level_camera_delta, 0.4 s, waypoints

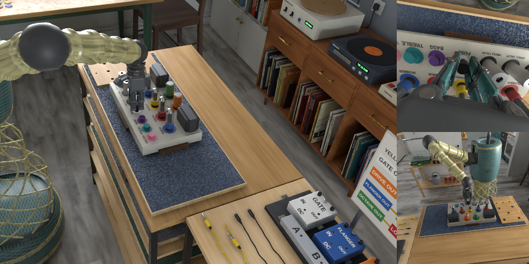R -157 993 1248, 0 100 0, -28 0 96, 21. Base. Camera 1096, 6 67 74, 100 -8 0

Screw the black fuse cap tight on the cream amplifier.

R501499500500568500495 B500500499
